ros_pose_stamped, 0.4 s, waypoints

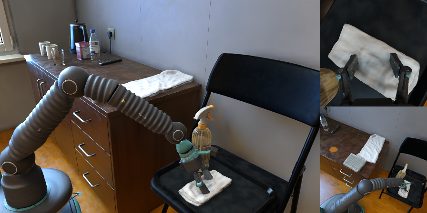R 677 -391 468, 38 -38 -84, -71 -70 0, 69. Camera 181 -992 1127, 41 82 -41, 89 -45 0
pose: {position: {x: 0.6774, y: -0.3905, z: 0.4677}, orientation: {x: 0.886, y: -0.370, z: 0.258, w: 0.107}}
gripper: {position: 0.0692}

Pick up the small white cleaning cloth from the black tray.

pose: {position: {x: 0.6775, y: -0.3905, z: 0.4636}, orientation: {x: 0.886, y: -0.370, z: 0.257, w: 0.108}}
gripper: {position: 0.0597}
